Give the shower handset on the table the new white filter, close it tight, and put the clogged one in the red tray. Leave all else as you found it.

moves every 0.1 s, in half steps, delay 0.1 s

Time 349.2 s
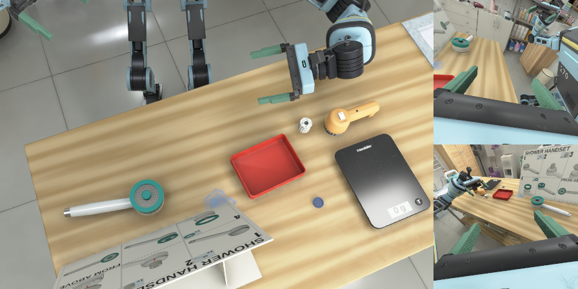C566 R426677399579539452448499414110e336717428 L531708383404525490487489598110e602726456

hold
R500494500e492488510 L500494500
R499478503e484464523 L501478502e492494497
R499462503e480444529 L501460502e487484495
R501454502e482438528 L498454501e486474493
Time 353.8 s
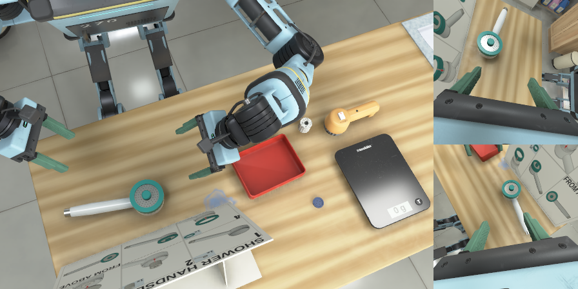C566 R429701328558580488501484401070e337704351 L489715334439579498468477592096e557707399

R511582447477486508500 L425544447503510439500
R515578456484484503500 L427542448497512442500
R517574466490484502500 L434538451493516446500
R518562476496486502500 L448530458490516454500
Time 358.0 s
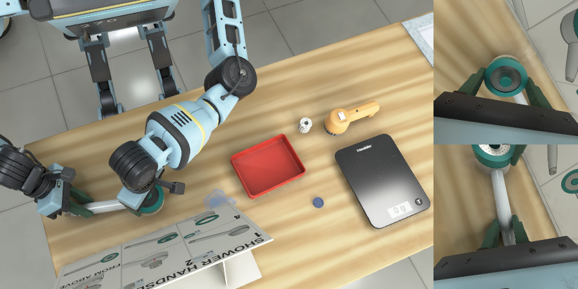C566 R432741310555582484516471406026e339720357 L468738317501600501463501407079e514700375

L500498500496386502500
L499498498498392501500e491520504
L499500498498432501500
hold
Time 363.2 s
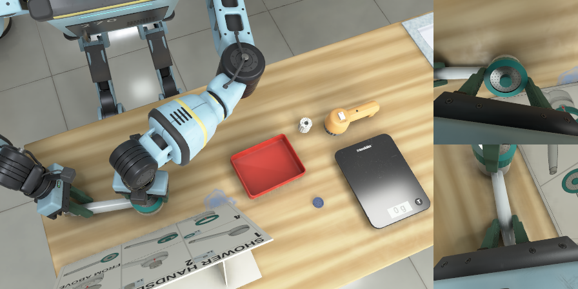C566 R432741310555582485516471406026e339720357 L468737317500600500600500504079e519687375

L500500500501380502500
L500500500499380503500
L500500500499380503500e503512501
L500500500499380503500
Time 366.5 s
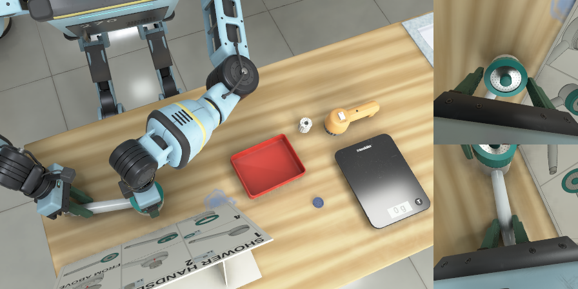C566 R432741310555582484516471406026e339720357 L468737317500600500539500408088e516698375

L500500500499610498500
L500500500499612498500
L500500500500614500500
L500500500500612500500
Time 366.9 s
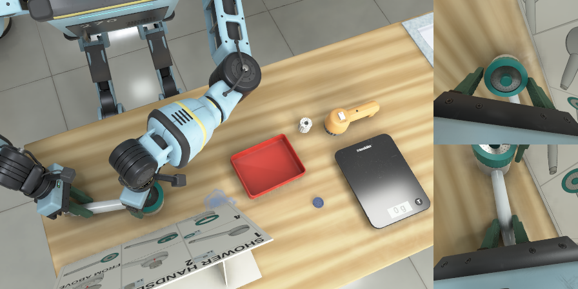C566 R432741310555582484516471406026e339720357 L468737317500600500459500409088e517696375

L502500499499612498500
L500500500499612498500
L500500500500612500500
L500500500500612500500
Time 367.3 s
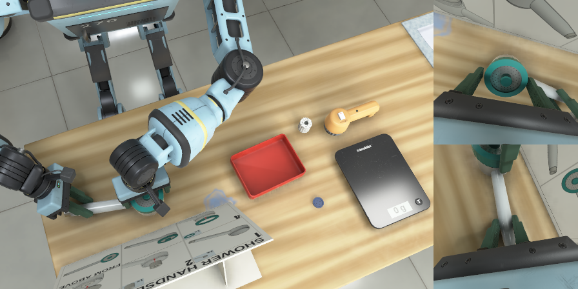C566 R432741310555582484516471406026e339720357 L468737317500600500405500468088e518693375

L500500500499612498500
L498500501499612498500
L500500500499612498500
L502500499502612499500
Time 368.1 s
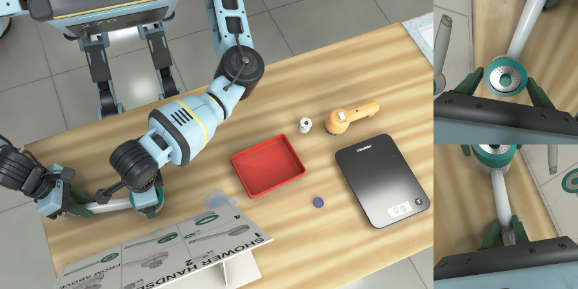C566 R432741310555582484516471406026e339720357 L468737317500600500478500597088e518689375

L500500500500612500500
L500500500500612500500
L500500500500610500500
L500500500501610497500
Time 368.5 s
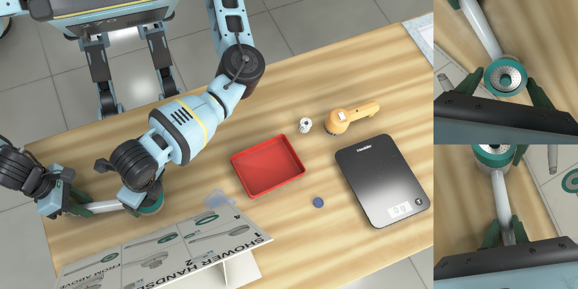C566 R432741310555582484516471406026e339720357 L468737317500600500557500582088e519688375

L500500500501612497500
L500500500500612500500
L500500500500612500500
L500500500500614500500
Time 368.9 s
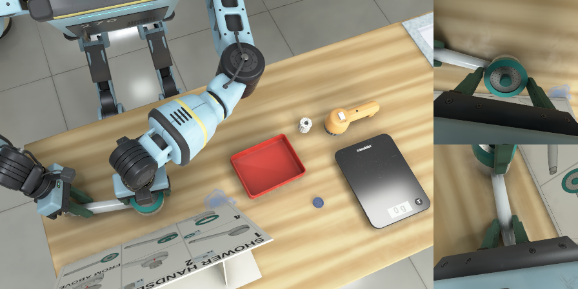C566 R432741310555582484516471406026e339720357 L468737317500600500599500514088e519687375

L500498500499612498500
L502500499499586498500
L500500500500544500500
hold
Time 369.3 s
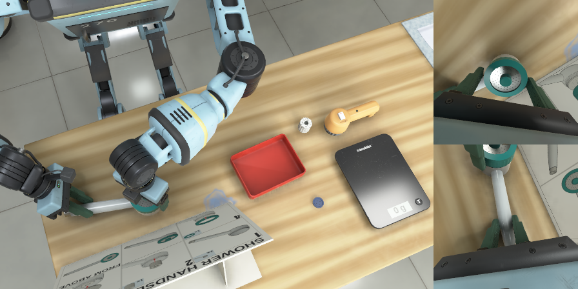C566 R432741310555582484516471406026e339720357 L468737317500600500585500447088e519686375

hold
hold
L500500500500498500460
L500500500500500500460
L500500500500500500460
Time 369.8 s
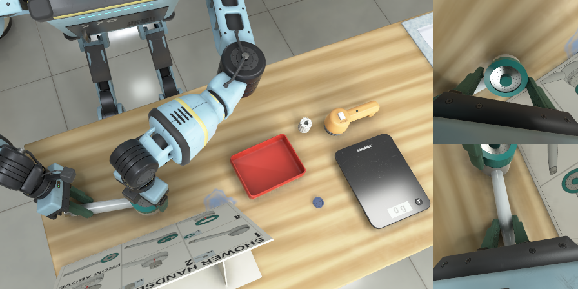C566 R432741310555582484516471406026e339720357 L468737317500600500584500446085e519686375

L500500500500500500490
L500500500500474500490
L500500500500430500490
L500500500500400500500
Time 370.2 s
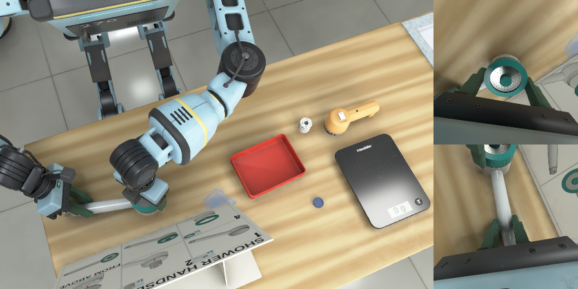C566 R432741310555582484516471406026e339720357 L468737317500600500588500452078e519686375

L500500500501390502500e497512499
L500500500501388502500
L500500500501386502500
L500500500501388502500
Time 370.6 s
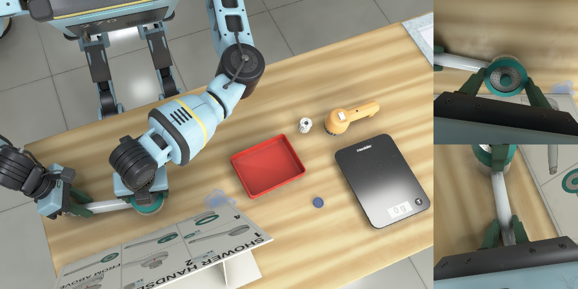C566 R432741310555582485516471406026e339720357 L468737317500600500596500527078e519688375

L500500500501388502500
L500500500499386503500
L500500500498386501500
L500500500498388501500
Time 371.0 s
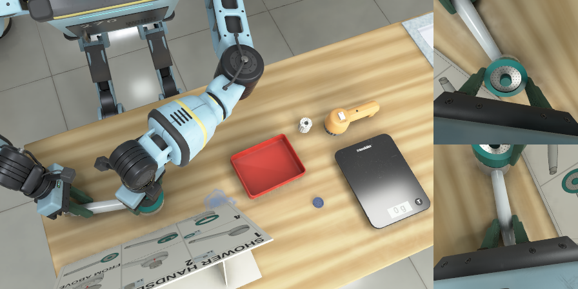C566 R432741310555582484517471406026e339720357 L468737317500600501544499590078e518689375

L500500500499388503500
L500500500499388503500
L500500500500388500500
L500500500500388500500
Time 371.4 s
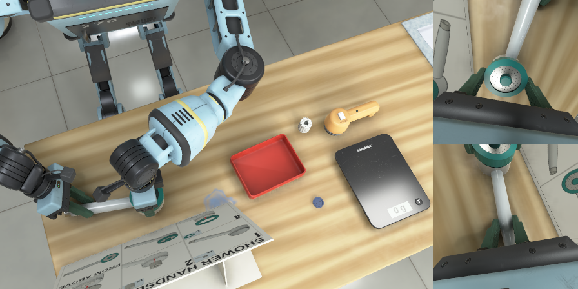C566 R432741310555582484517471406026e339720357 L468737317500600500463500593078e518690375

L500500500500388500500
L500500500500388500500
L500500500500388500500
L500500500498388501500
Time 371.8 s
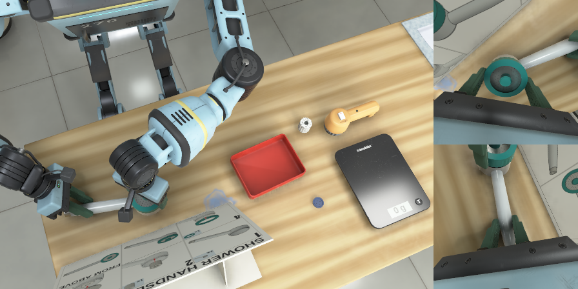C566 R432741310555582485517471406026e339720357 L468737317500600500407500536078e518691375

L500500500499388503500
L500500500501386502500
L500500500501386502500
L500500500499388503500
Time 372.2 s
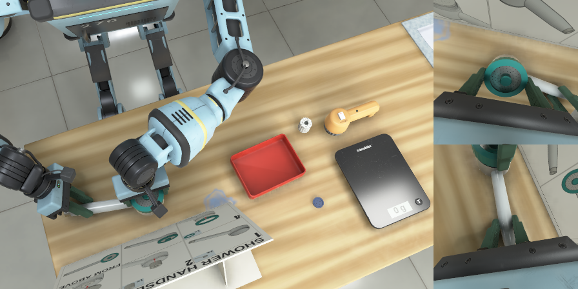C566 R432741310555582485517471406026e339720357 L468737317500600500416500446078e517693375

L500500500499388503500e496518502
L499500498499388503500
L499500498499388503500
L500500500499388503500
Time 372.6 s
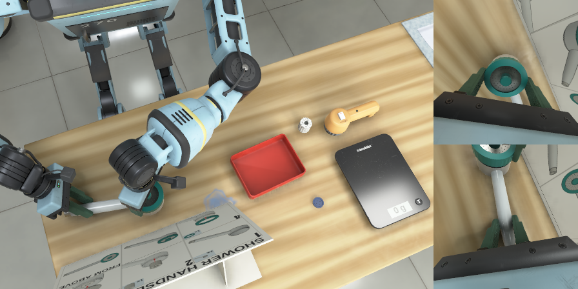C566 R432741310555582484517471406026e339720357 L468737317500600500474500404078e516695375

L500500500498388501500
L500500500500414500500
L499500498500456500500
hold
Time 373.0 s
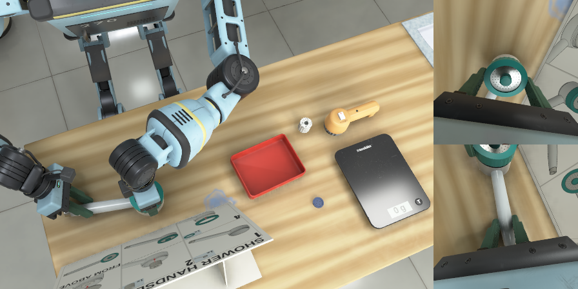C566 R432741310555582484516471406026e339720357 L468737317500600500547500412078e516698375

hold
L500500500500500500510
L500500500500500500509
hold
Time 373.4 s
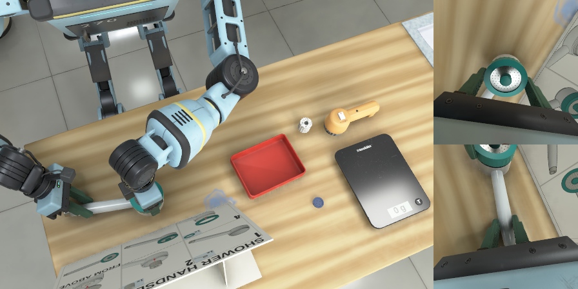C566 R432741310555582484516471406026e339720357 L468737317500600500552500415079e515698375

hold
L500500500498508501500
L500500500498548501500
L500500500499588498500
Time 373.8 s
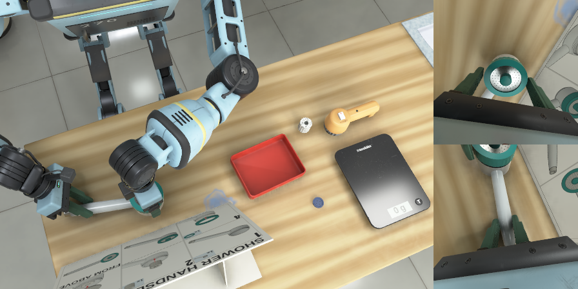C566 R432741310555582484516471406026e339720357 L468737317500600500550500414087e516698375

L500498500499608498500
L500500500499612498500
L502500499499612498500
L500500500502612499500
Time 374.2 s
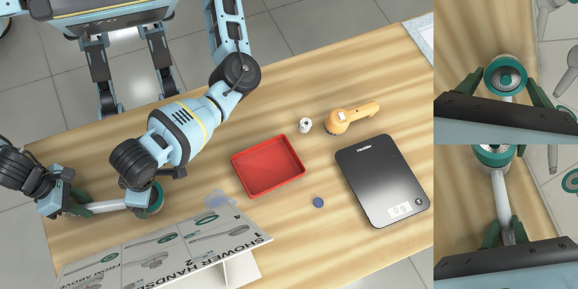C566 R432741310555582484516471406026e339720357 L468737317500600499480500402087e517695375

L500500500502614499500
L500500500500614500500
L500500500497612499500
L500500500499612498500
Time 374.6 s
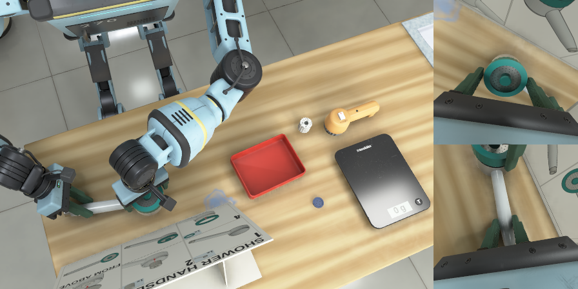C566 R432741310555582484516471406026e339720357 L468737317500600500414500450087e517693375

L500500500499614498500
L500500500500614500500
L501500502500612500500
L500500500500612500500
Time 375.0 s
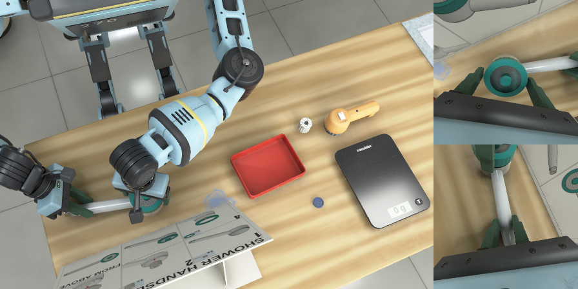C566 R432741310555582484516471406026e339720357 L468737317500600500405500530087e518691375

L500500500499614498500
L500500500499612498500
L500500500501614497500
L500500500502612499500
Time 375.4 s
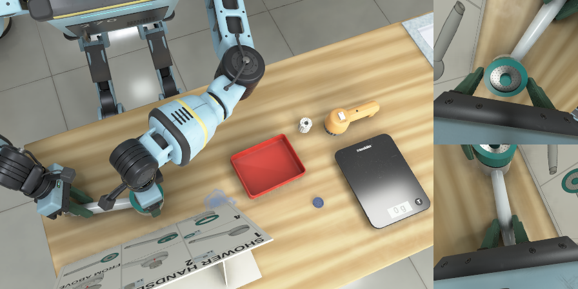C566 R432741310555582484516471406026e339720357 L468737317500600500458500591087e519689375

L498500501500612500500
L500500500500612500500
L500500500499614498500
L500500500499606498500
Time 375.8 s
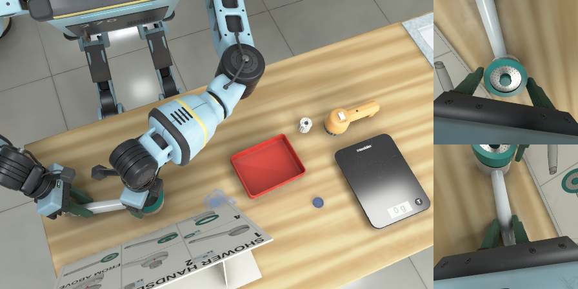C566 R432741310555582484516471406026e339720357 L468737317500600500540500592087e519688375

L500500500500566500500
L500500500500524500500
hold
hold
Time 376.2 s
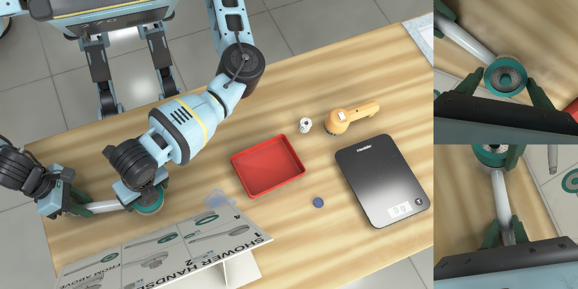C566 R432741310555582484516471406026e339720357 L468737317500600500579500561087e519687375

L502500499502498499460
L502500499502498499460
L500500500500500500460
L500500500500500500490
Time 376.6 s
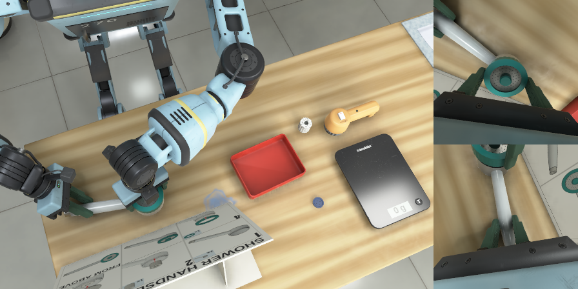C566 R432741310555582485517471406026e339720357 L468737317500600500579499561079e518687375

L500500500500492500490
L500500500500454500490
L500500500499412503500e502510499
L500500500499392503500
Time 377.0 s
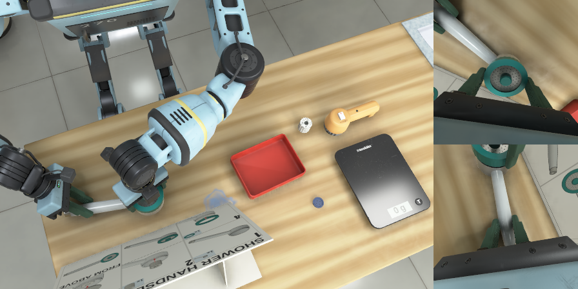C566 R432741310555582485517471406026e339720357 L469737317500600500570499571079e518687375

L500500500499388503500
L500500500498388501500
L500500500500388500500
L499500498501386502500
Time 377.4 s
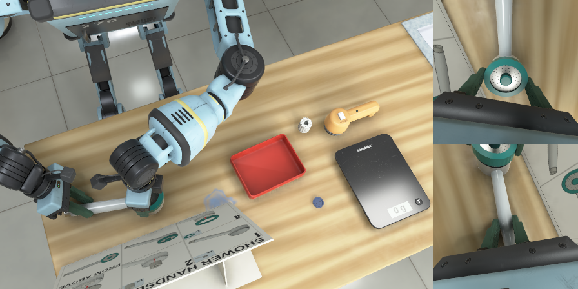C566 R432741310555582484517471406026e339720357 L469736317500600500496500600079e518689375

L499500498499388503500
L500498500498388501500
L500498500500386500500
L500498500500386500500
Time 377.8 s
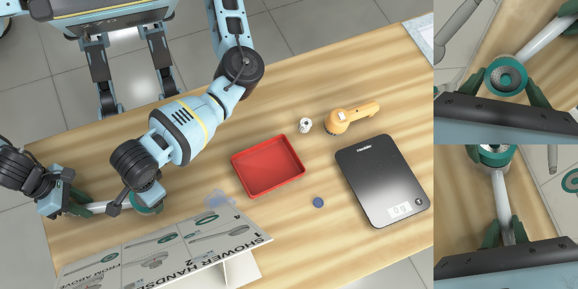C566 R432741310555582484516471406026e339720357 L468736317500600500424500565079e518690375

L500498500501388502500
L500498500499388503500e497514499
L500498500498388501500
L500498500501388502500
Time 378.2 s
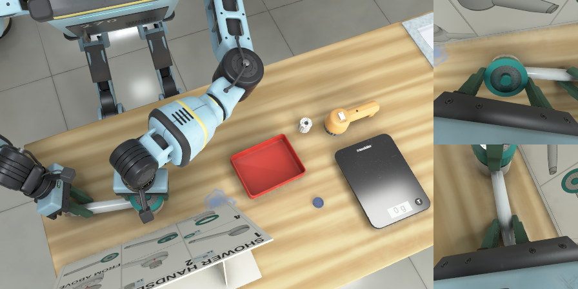C566 R432741310555582484516471406026e339720357 L468736317500600500401500487079e518692375

L500498500501388502500
L500498500499386503500
L500498500498388501500
L502498499499388503500
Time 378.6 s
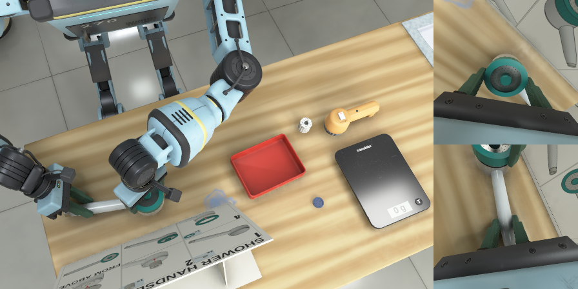C566 R432741310555582484516471406026e339720357 L468736317500600500444500417079e517694375

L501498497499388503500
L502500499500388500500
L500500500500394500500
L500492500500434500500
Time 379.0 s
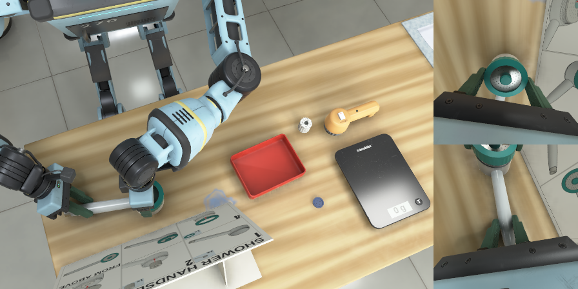C566 R432741310555582484516471406026e339720357 L468736317500600500523500403079e516696375

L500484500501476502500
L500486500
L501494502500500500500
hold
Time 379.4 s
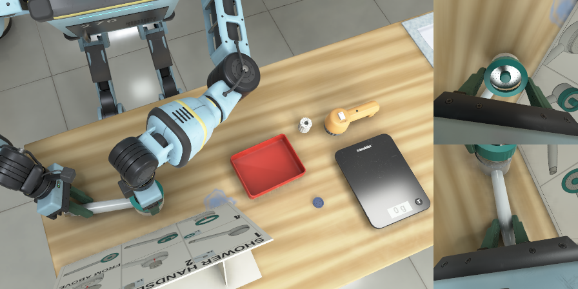C566 R432741310555582484516471406026e339720357 L468734317500600500551500414079e516696375

hold
hold
L497482499
L495468504500504500500
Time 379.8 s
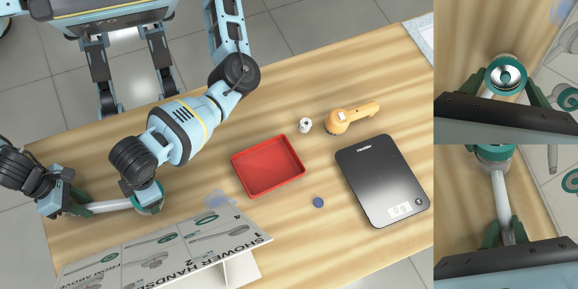C566 R432741310555582484516471406026e339720357 L469734317500600500551500414079e516696375

L484470523500530500500
L470484545499558498500e518472501
L458494561499574498500e522462501
L456506567502578499500e518466501
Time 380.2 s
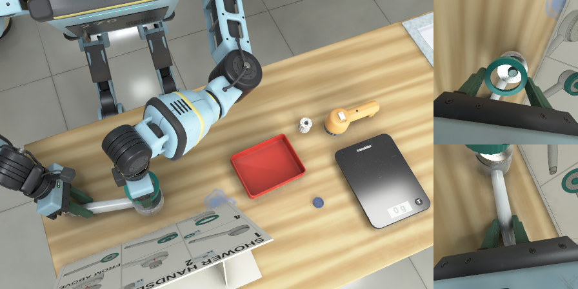C566 R432741310555582484516471406026e339720357 L465728322500600499531499405079e518692375

L459530563503578501500
L468548550502574499500
L483564530502564499500
L494564511500548500500
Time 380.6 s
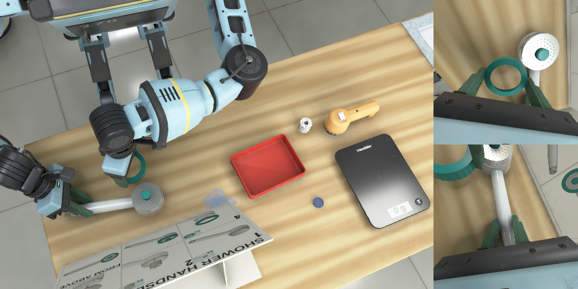C566 R432741310555582484516471406026e339720357 L456734334500600499474500403079e520690375

L499554503500526500500
L501534502
L500516500
hold
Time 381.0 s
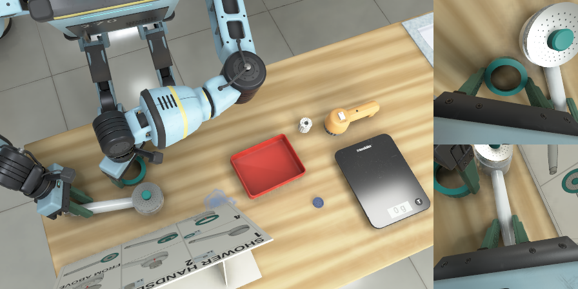C566 R432741310555582485517471406026e339720357 L456745336500600500453500412079e520696376

hold
L500500500500500500511
hold
hold
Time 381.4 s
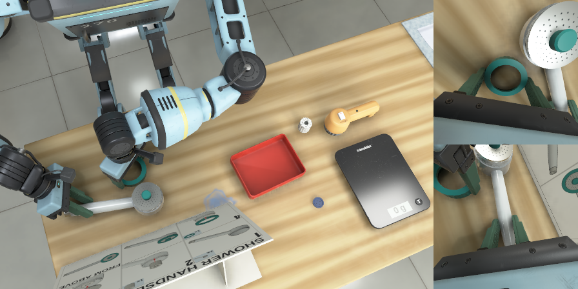C566 R432741310555582485516471406026e339720357 L456745336500600500453500412090e521696376

hold
L500496500
L500478500
L501456497498504501500
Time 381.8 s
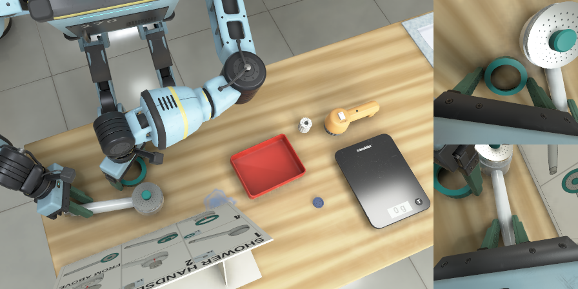C566 R432741310555582484516471406026e339720357 L456745336500600500453500412090e521696376

L508446488488524503500
L516448477478548504500
L523454469471560500500
L525460464468564497500
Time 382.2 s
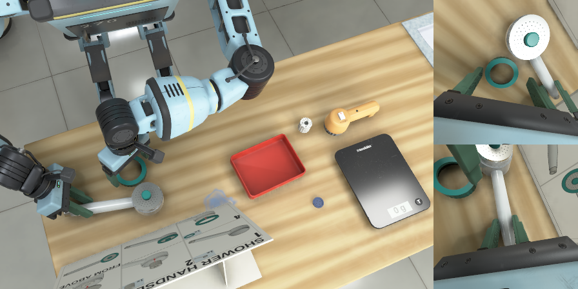C566 R432741310555582484516471406026e339720357 L459733332497599486430488430090e526689377

L526468461466566494500
L527478459465566490500
L525486460463564486500
L524490460464560484500
